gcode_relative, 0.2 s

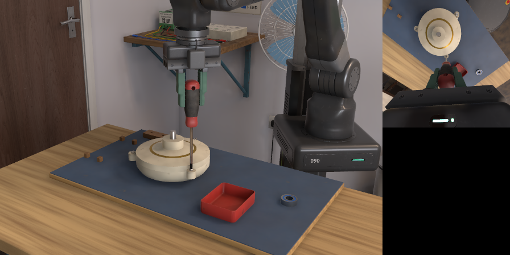R 461 -454 218, 0 0 -100, -20 98 0, 31. Camera 1434 -517 529, -93 6 -36, 6 100 1

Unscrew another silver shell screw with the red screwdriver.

G91 G1 X1.0 Y-1.8 Z0.0 A0.1 B0.0 C23.1 S21.8
